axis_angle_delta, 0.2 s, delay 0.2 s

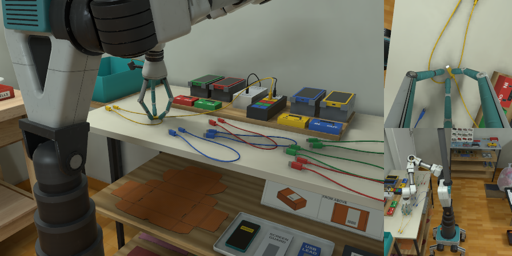R 445 65 19, 11 12 -99, 97 -24 8, 21, tips 0 -17 200, 15 8 199, -14 8 199. Base. Camera -412 -649 403, 78 51 -36, 55 -84 0

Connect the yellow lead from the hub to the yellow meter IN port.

position: 0.3 0.3 -0.6; rotation: -0.71 0.67 -0.23 2.0; gripper: 2.1; thumb: 0.0 0.0 0.0; index: 0.0 0.0 0.0; middle: 0.0 0.0 0.0
